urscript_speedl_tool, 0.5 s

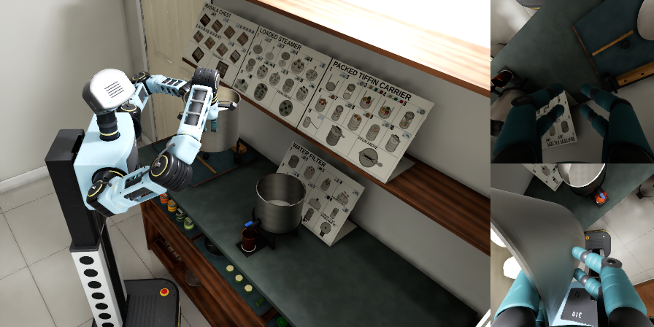R -89 743 1132, 2 96 28, -5 28 -96, 0, tips 18 -7 129, 19 7 131, -19 8 131, -19 -5 130. L -132 983 1452, 30 95 2, -9 0 100, 23, tips 18 20 131, 19 -19 131, -19 -20 131, -19 20 131. Base. Camera 1317, 3 62 78, 100 -5 0

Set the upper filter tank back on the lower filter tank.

speedl(in_tool([0.171, 0.046, 0.137, 0.02, 0.21, 0.71]), a=5) # right
rq_move(255) # right
set_thumb([0.000, 0.000, 0.000]) # right
set_index([0.000, 0.000, 0.000]) # right
set_middle([0.000, 0.000, 0.000]) # right
set_ring([0.000, 0.000, 0.000]) # right
speedl(in_tool([-0.001, 0.000, 0.000, 0.00, 0.00, 0.00]), a=5) # left
rq_move(203) # left
set_thumb([0.000, 0.000, 0.000]) # left
set_index([0.000, 0.000, 0.000]) # left
set_middle([0.000, 0.000, 0.000]) # left
set_ring([0.000, 0.000, 0.000]) # left
set_base([0.000, 0.000, 0.000])
